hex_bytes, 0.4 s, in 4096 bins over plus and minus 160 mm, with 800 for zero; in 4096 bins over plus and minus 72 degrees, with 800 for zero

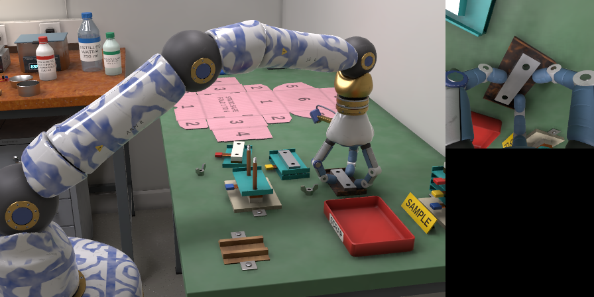R 236 509 1039, 0 100 0, 99 0 15, 40, tips 0 -28 133, 24 14 133, -25 14 133. Base. Camera 1362, -1 38 92, 100 2 0

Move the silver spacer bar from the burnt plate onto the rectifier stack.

800800800800800800CEC80080C7F57B07CE8098607C4801800800800
